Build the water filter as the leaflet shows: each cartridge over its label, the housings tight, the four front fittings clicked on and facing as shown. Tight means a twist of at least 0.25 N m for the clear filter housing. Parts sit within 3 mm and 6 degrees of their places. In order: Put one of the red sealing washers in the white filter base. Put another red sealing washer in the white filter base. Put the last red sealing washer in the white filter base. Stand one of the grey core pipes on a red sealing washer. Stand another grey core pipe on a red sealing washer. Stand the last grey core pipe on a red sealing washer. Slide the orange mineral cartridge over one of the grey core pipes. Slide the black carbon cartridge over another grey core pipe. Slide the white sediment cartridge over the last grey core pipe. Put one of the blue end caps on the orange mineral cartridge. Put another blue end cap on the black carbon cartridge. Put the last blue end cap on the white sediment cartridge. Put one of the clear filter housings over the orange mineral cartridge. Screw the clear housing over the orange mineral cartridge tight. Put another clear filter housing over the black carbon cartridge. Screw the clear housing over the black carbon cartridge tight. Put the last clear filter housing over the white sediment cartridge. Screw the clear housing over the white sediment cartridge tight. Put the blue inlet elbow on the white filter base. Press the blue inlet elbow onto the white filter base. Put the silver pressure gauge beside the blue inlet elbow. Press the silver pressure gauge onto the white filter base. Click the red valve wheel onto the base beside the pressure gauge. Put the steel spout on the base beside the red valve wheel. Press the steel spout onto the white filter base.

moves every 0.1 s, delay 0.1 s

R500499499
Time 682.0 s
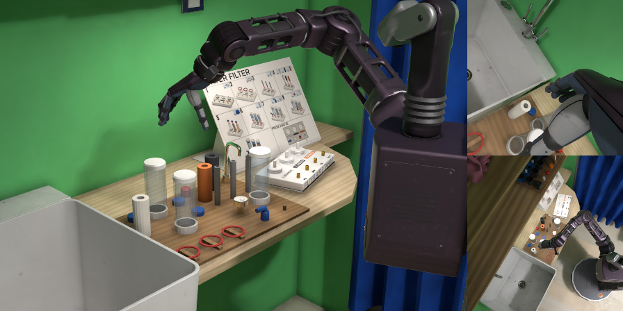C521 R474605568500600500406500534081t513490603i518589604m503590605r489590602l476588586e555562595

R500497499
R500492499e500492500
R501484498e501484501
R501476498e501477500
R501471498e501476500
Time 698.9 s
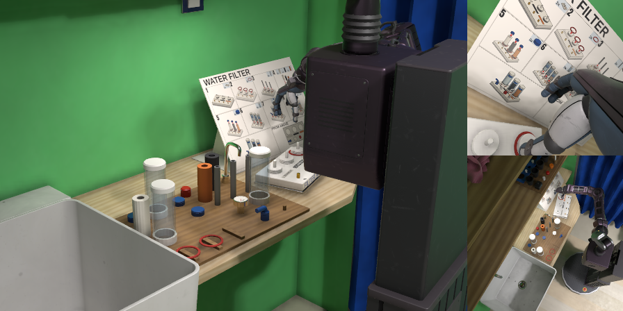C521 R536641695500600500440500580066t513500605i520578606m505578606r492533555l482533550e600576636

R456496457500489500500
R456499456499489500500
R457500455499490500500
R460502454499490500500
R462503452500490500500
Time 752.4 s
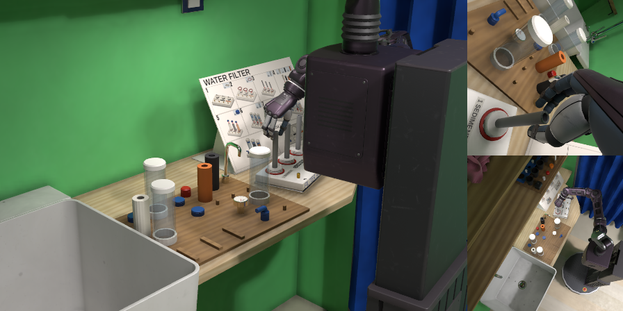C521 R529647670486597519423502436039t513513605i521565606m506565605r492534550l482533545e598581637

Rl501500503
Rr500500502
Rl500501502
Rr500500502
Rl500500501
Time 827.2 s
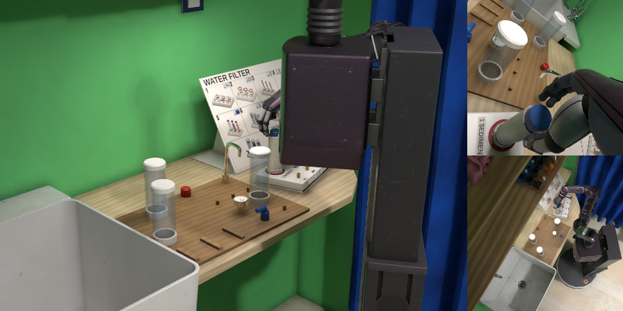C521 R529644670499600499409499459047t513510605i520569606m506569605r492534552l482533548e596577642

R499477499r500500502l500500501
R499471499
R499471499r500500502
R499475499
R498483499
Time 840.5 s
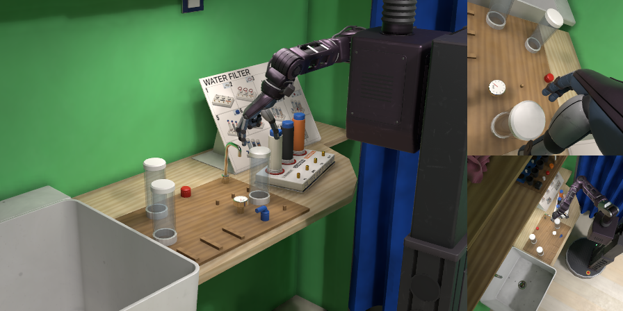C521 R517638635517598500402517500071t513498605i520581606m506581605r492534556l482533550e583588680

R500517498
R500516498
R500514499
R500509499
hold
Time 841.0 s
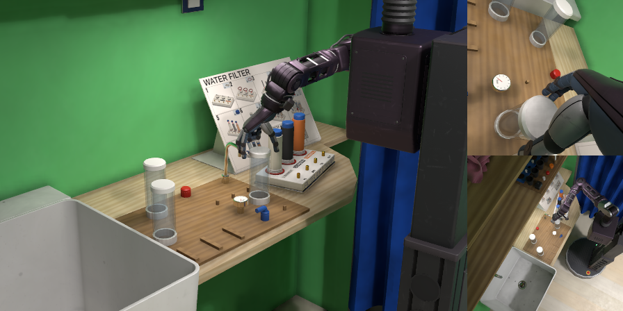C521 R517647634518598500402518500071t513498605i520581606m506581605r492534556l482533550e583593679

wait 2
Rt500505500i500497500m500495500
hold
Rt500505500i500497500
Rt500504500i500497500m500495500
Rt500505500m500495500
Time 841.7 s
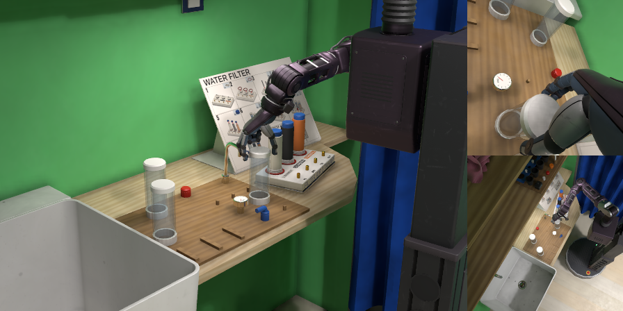C521 R517648634517598500402517500062t513503605i520578606m505576605r492534556l482533550e583593679

Ri500497500m500495500
Rt500504500i500497500m500495500
Rt500501500m500495500
Rt500499500i500497500m500500499
Rm500501500
Ri500497500
Ri500497500
hold
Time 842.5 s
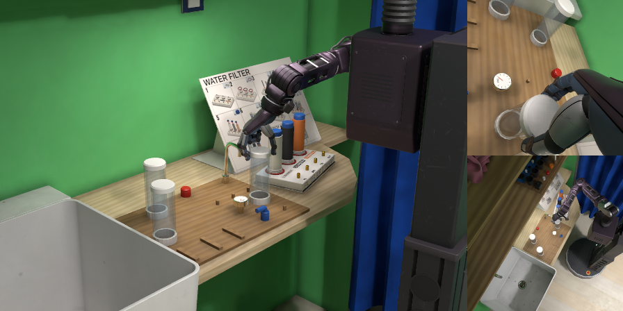C521 R517648634517598500402517500054t513505605i519571606m505572606r492534556l482533550e583593679

Ri500497500
R500500499500499500500t500501500i500501500m500499500
Rt500509500i500498500m500496499r500500499
Rt500516499i500495499m500492498r500500497l501500498
Rt501519498i500492499m500491498
R500492499i499492499
R500479499t501519498i499490499m500489498r500500498l501500498
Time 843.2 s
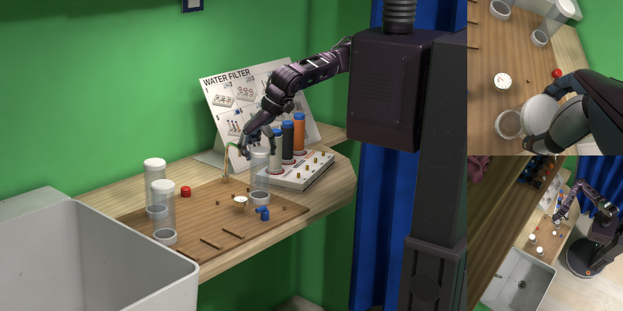C521 R517648635517598500402517499050t513508605i520570605m506570605r492534553l482533548e583593679

R500463501r500500498e501476505
R502450504r500500498l500500498e503461506
R505444511500499500500r500500498l500500498
R509444519500498500500
R513451527500496500500r500500498l500501498
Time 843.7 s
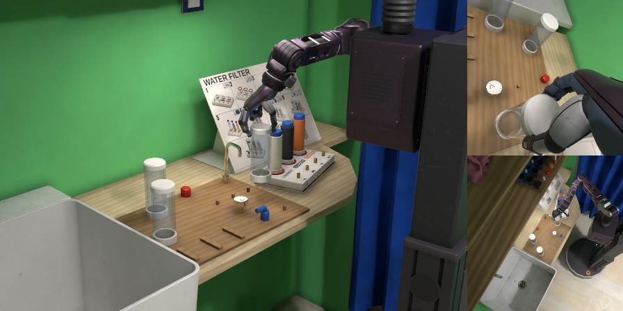C521 R518630637517599501401517499049t513508605i520570605m506570605r492534551l482533546e585580681

R516456535500495500500e537466503
R518463541500495499500
R520468545500495500500r499501499l500501499
R521475547500494500500
R522480549501494500500
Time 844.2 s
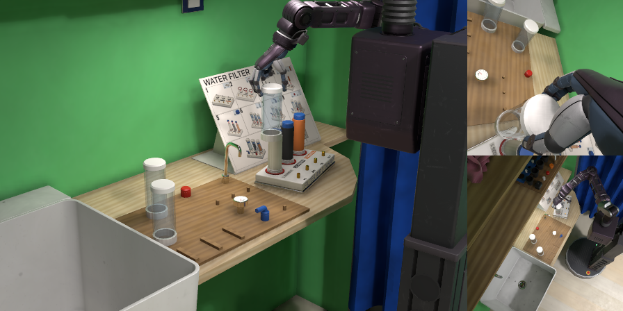C521 R526609655517599502402517491049t513508605i520570605m506570605r492534549l482534544e602568683

R523484552501494499500
R523490552501494499500r500501499l500501499
R523496552500494500500e522498496
R523500553500493500500e516499497
R523503552501493500500e510500498
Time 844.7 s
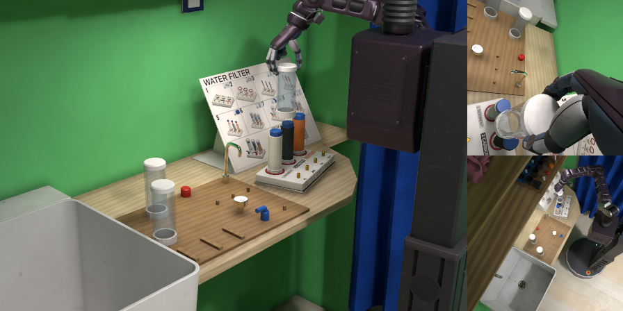C521 R537603681517599503403517481049t513508605i520570605m506570605r491535547l482535543e616569682

R523506552501493499500e504498499
R519508545501495500500e502495499
R514509532501496500500e499497500
R508508518e499500500
R504504507
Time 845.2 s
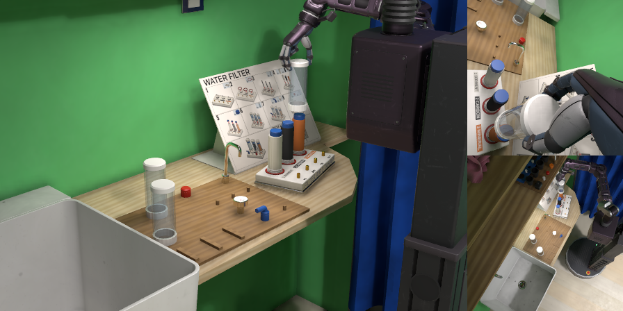C521 R547606705516599504406517471049t513508605i520570605m506570605r492535547l482535542e619568681

hold
hold
hold
hold
hold
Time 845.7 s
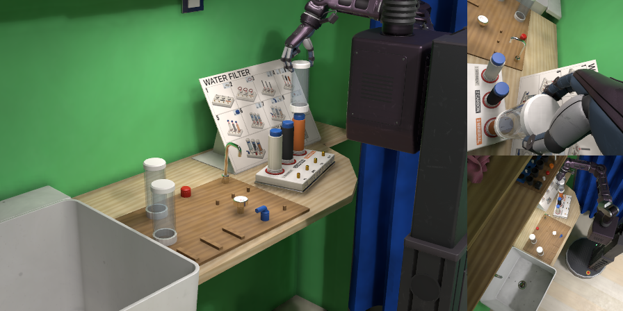C521 R548607707516599505406517471049t513508605i520570605m506570605r492535547l482535542e619568681

R499499498
hold
hold
hold
R501504498501500500500
R502511498
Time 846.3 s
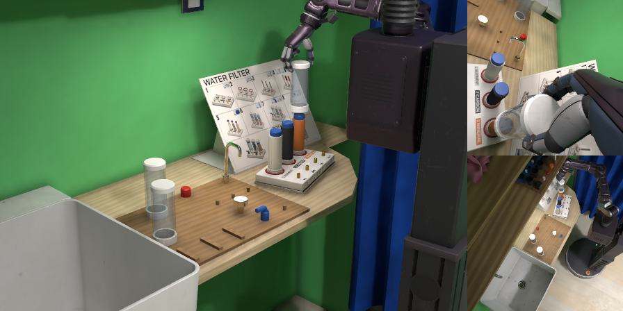C521 R548607707516599505406517471049t513508605i520570605m506570605r492535547l482535542e618568681

R503520498
R501526499
R500533499
R500537499
R500539498
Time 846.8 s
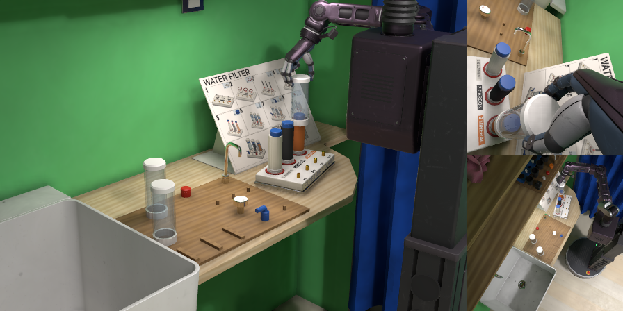C521 R549620707516598506406518471049t513508605i520570605m506570605r492535547l482535542e620572681

R500537498
R500531498
R500523499501500501500
R500516499e499503501
R500512499e499500501
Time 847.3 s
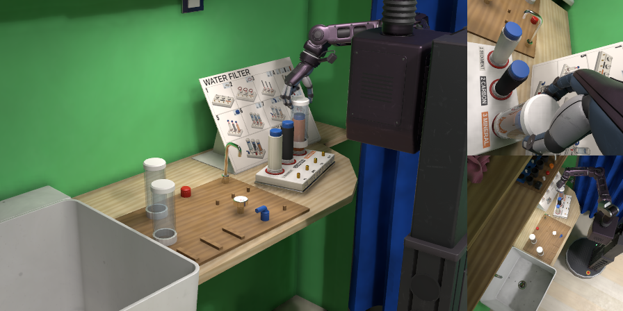C521 R549636707516599506406517471049t513508605i520570605m506570605r492535547l482535542e619577682

R500507499500502500500
R500503499500507500500
R500500499500516500500
R500500499500525500500
R500500500500536500500t503519498m499490499r500501500
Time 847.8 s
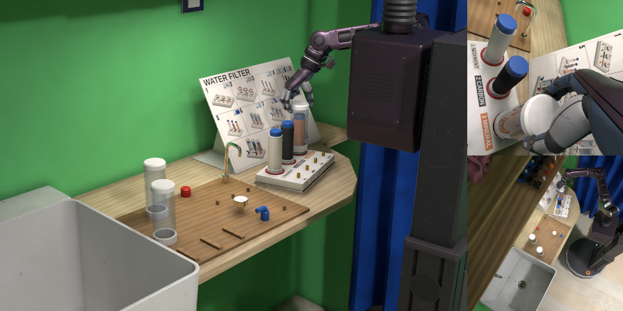C521 R549638707517599503402517490049t512508605i520569605m506570605r492535547l482535542e621577681

R500500500500545500500
R500500500500550500500
R500500500500552500500
R501500500500552500500
R501500499500552500500
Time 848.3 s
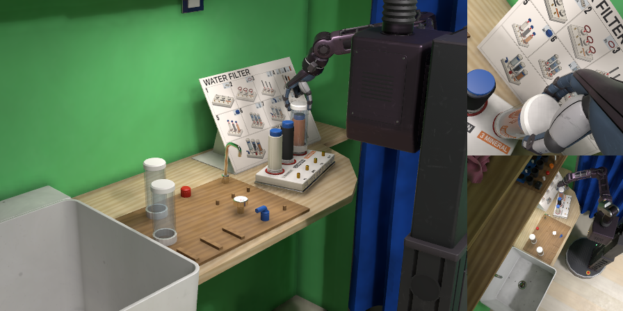C521 R549638707514599490425517564049t513508605i520570605m505570605r492536547l482535542e624576680

R501500499500553500500
R501500499500553500500
R501500499500552500500
R501500499500550500500
R501500498500547500500
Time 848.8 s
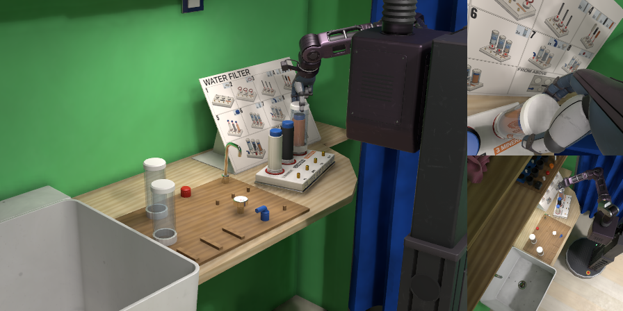C521 R549639708502599483494517598049t514508605i520570605m505570606r492536547l482535542e617577682

R501500498500539499500e466467502
R501499499500524499500t500518497m500489498
hold
hold
hold
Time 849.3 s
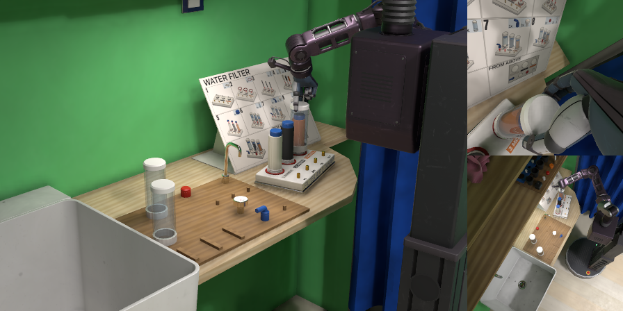C521 R549639708495599484538517591049t513508604i520570605m505570605r492536547l482535542e606568683

hold
R500500498t500510499i499495500m500495499
R500500498500499500500t500500501i500500501m500499500
R500500498500495500500t500498500i500502500m500502500
R500500498499489500500t500496500i500504500m500504500
R499500499497479500500t500492500i500508500m500509500r500500501l500499501e511498499
R499499500494468499500t499493500i500508500r500499504l500498504
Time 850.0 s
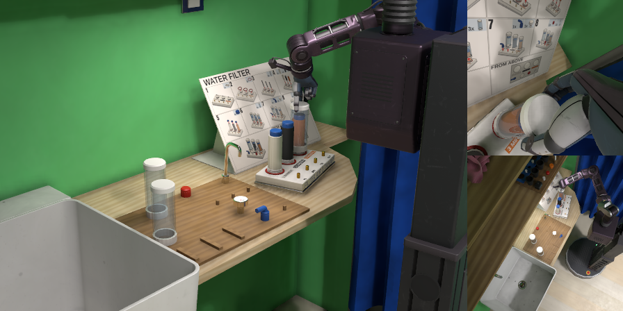C521 R549639707497598483528517594056t513505604i520573605m505573605r492536547l482535542e608568683

R498499500493454497500t499496500i500505500m500505500r500499503l500499503
R498500499493445496500i500501500m500501500r500498505l501499505
R497500498495439495500t500501500r500500503
R497500498496438494500r500501503l501499503
R498500497498437495500r500500502l500499502
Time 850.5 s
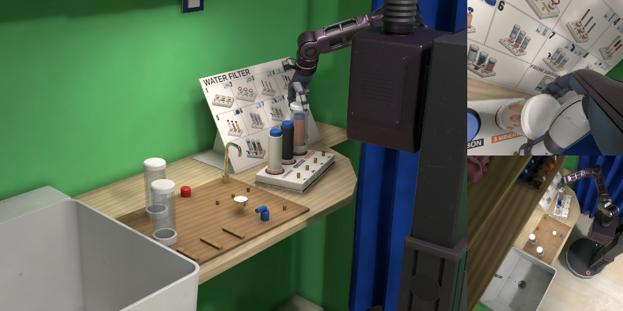C521 R548639707521596480450528582067t513499605i520579606m505579606r492534553l482533548e614570682

R499499497500438498500l500500501
R500499496500438500500l500500501
R501499496500439500500r500499501
R501499496500438500500
R501500496500438500500
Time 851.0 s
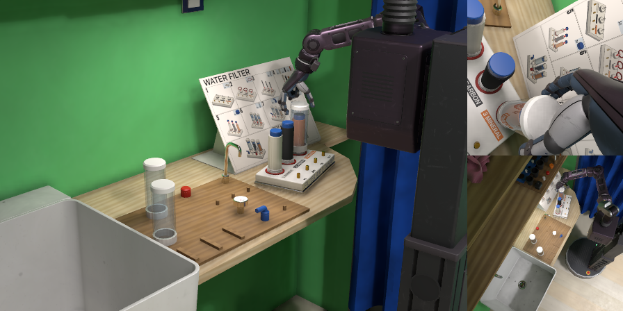C521 R549639707532595506405531507067t513500605i520579606m505579606r492534555l482533550e616572682

R501500496500438500500e487503502
R502500497500438500500e483498502
R503499498500438500500
R502499498500440500500
R502499498500447500500e482500501
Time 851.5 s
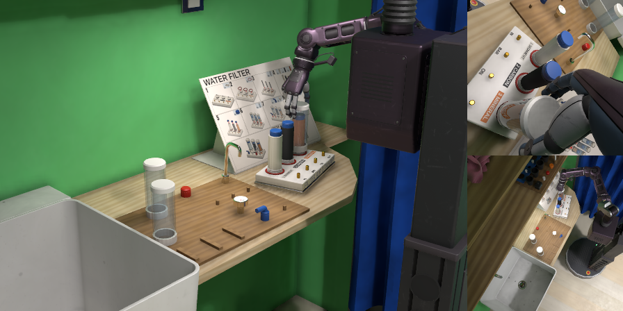C521 R549639707507595531456531416067t513500605i520579606m505579606r492534555l482533550e608574683

R501499499500458500500e483492500
R501499500501476500500
hold
hold
hold
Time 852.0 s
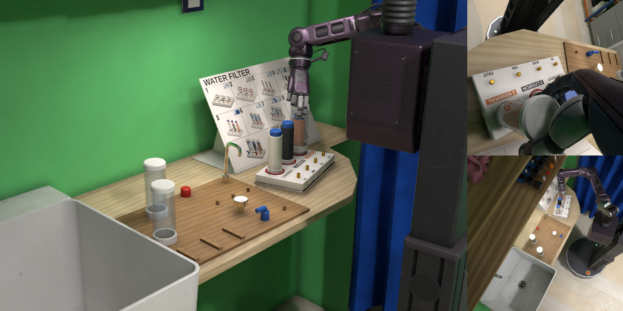C521 R549639707491595531501531405067t513500605i520579606m505579606r492534555l482533550e604572683

hold
R500500498500501500500t500505500i500497500m500495500
R501500498
R501500498500503500500i500497500
R500500499500505500500t499500500i500497500m500495500
R499500499500514500500t500499500i500497500m500495500
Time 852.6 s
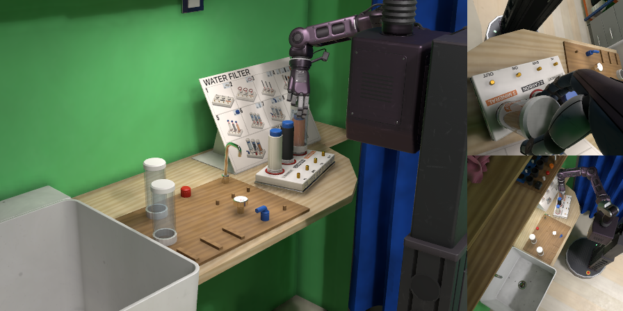C521 R549639707492595531499531405060t513503605i520576606m505575606r492534555l482533550e604572683

R499499498500524500500i500497500m500495500
R499499498500539500500i500497500m500499500e513496499
R498499499500549500500i500497500
R497500500500555500500i500497500m500501500
R498500501500556500500i500496500
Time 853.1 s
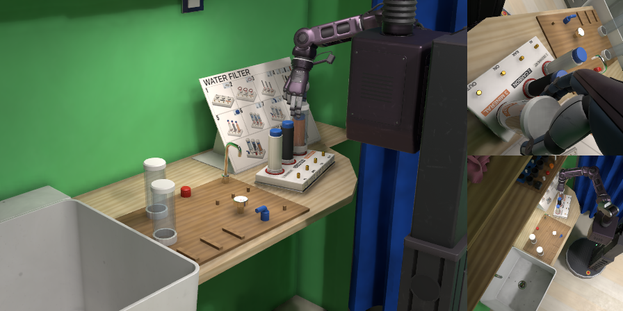C521 R549639707508595531454531417057t512502604i520572606m505572606r492534555l482533550e608571683

R498499501500557500500t500505500i500499499m500497499
R498499501500556500500t501512500i499496500m500494499r500501498l500500499e514501498
R499500502501556500500t501518499i499493499m500490498r500500497l501500498
R499500502500558500500t501517499i499491500m500489498
R500500502500557500500t500518498i499489499m499487498r500500498l501500498
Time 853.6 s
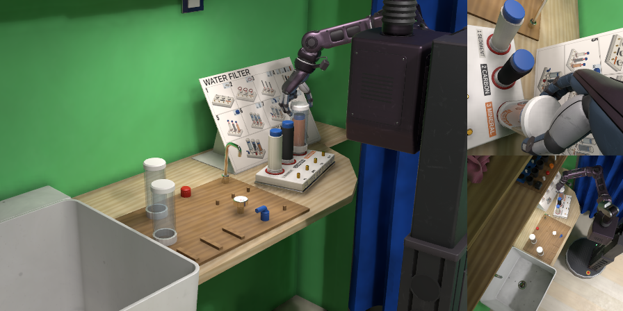C521 R549639707530595511406531490053t513506605i520571605m506572605r492534554l482533549e615571682

R500500502500557500500r500500498l500500498e501502500
R501500502500556500500r500500498l500500498
R502500502500557500500m500488498r500500498l500500498
R503499501500557500500
R503499500500558499500r500500498l500501498e484497502
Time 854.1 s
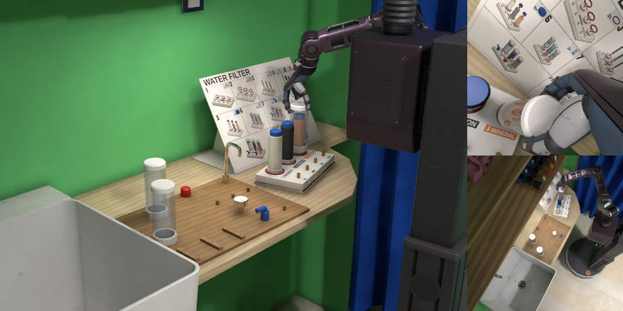C521 R548640707526595482438531572052t513506604i521570605m505571605r492534551l482533546e615571682

R503500500500558499500e480494502
R504500499500556500500
R504499499500549500500r500501499l500501499e483495501
R503499498499539500500e484492500
R502499498499524500500
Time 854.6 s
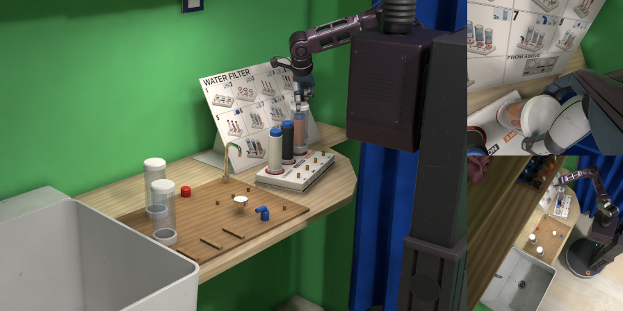C521 R549640708499595469528531591052t513506604i521570605m505571605r492534548l482534544e605568683

Rt499518498r499501499l500501499
hold
hold
Rt499509500i499495500m500494499
R501499498500498500500t501500500i500500501m500499500r501500501l500499500
R501499498500494500500t500498500i500502500m500502500
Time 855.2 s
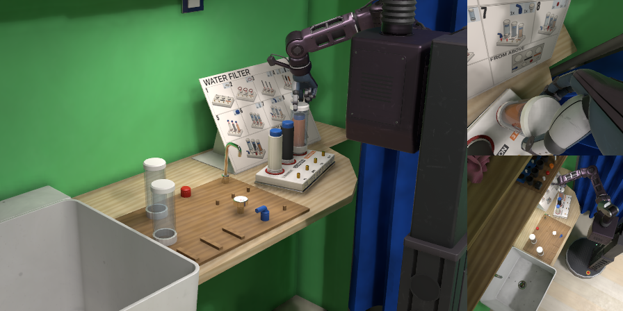C521 R549640708494595469541531586052t513506604i521570605m505571605r491535547l482535543e604567683

R500499498499489500500t500496500i500504500m500504500
R499499498499479500500t499494500i500508499m500508500r500500502l500500501
R498499498500469500500t498494500i499508500r499500503l500499503e511498499
R498499498500457500500t499498500i499504500m500504500r499499503
R497499498500450500500l501499505
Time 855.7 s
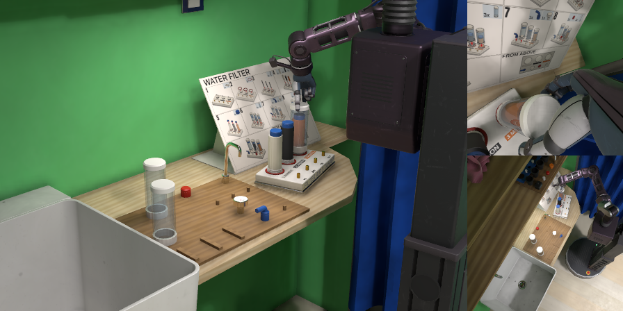C521 R549640708503595468517531593066t514499604i521578605m505578605r492535550l481534544e606567683

R497500497500447500500r500500502
R498499497500446500500r500500502
R499499497500446500500
R499499497500445501500r500500502l500500501
R499500496500445501500
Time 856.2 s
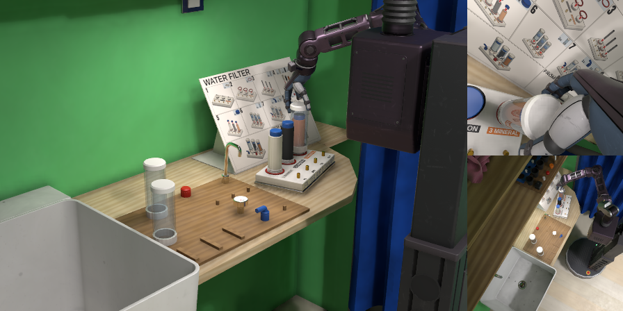C521 R549639707527595482438531572067t513499604i520579605m505579605r492534553l482533549e614570682

R500499496500446500500
R500500496501445500500r500500501
R500499497501444500500
R501500497500445500500r500499501e494503501
R502499497500445500500
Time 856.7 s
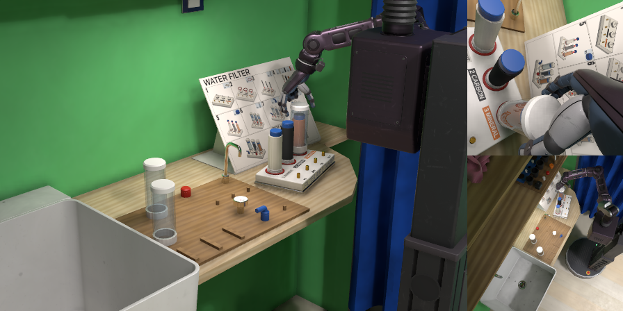C521 R549640707530595511405531492067t513499604i520579605m505579605r492534555l482533550e616573682

R502499497500444500500
R502500497501444500500e484500502
R502500498501444500500
R502499499501446500500
R502500499500452500500e483500501
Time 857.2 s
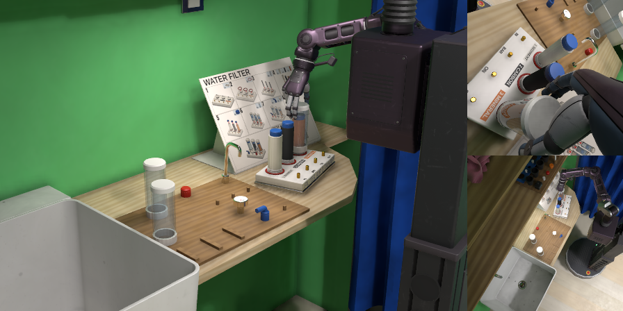C521 R549640707508595531452531418067t513499604i520579605m505579605r492534556l482533550e610573683

R502499499500462500500
R501499499500476500500e490495500
hold
hold
hold
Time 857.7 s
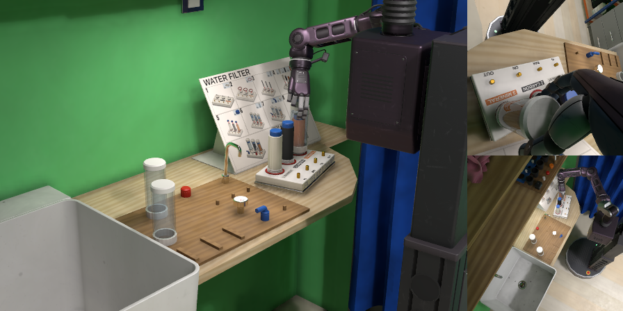C521 R549640707490595530502531405067t513499604i520579605m505579605r492534556l482533550e604572683

R501499499t500506500i500495500m500495500
R501499499501502500500
R500499499501503500500i500495500m500495500
R500499499500505500500i500495500m500495500
R499499499500514500500t499500500i500495500m500495500
R499499499500525500500i500495500m500495500
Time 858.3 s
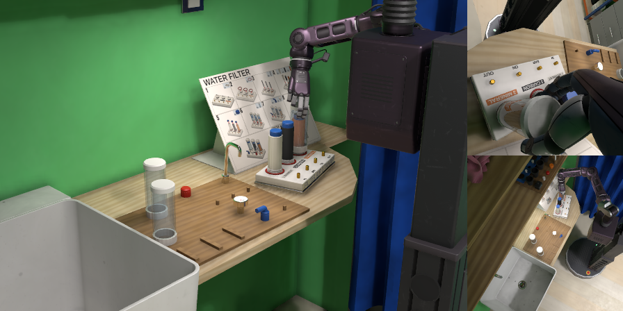C521 R549640707491595531498531405057t513504604i520573605m505573605r492534556l482533550e604572683

R498499499500538500500t500504500i500499500m500499500
R498500499500549500500t501512500i499496500m500496499r500500498l500500499e515497499
R497500500501555500500t502519499i499493500m500493499l500500498
R497500500501557500500t502519498i499490499m500490498r500500497l501500498
R498500500500556501500t502519498i499489499m500489498l501500498
